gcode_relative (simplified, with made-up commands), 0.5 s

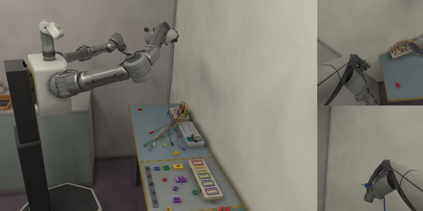R 733 -124 591, 52 61 -59, 82 -16 55, 0, tips 18 40 122, 19 60 123, 7 49 68, -11 47 60. L 636 225 334, 0 0 -100, -100 0 0, 104, tips 9 10 133, 25 -112 135, 7 -113 135, -11 -113 131. Base. Camera -137 -1451 901, 47 77 -42, 87 -50 5

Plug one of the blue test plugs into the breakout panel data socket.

T1 G91 G1 X0.2 Y0.0 Z-0.1
T2 G91 G1 X0.2 Y0.3 Z-0.2
M100 (base) 13.1 86.3 2.1
